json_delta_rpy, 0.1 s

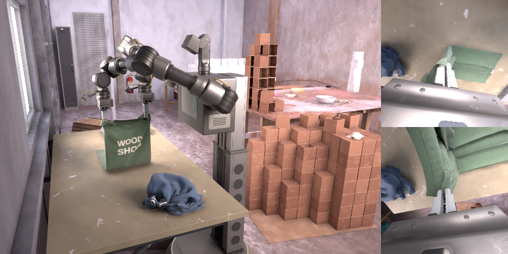R 348 -64 1109, 0 0 -100, 2 -100 0, 7. L 554 -62 1091, 0 0 -100, 2 -100 0, 2. Base. Camera 687 1410 1467, -36 -89 -27, -93 37 0

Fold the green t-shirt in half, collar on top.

{"right": {"position": {"x": 0.0, "y": 0.9, "z": 0.0}, "grip": 0.07}, "left": {"position": {"x": 0.1, "y": 1.9, "z": 0.0}, "rotation": {"roll": 0.0, "pitch": 0.0, "yaw": 0.5}, "grip": 0.01}, "base": {"forward": 0.0, "left": 0.0, "turn_left": -0.2}}
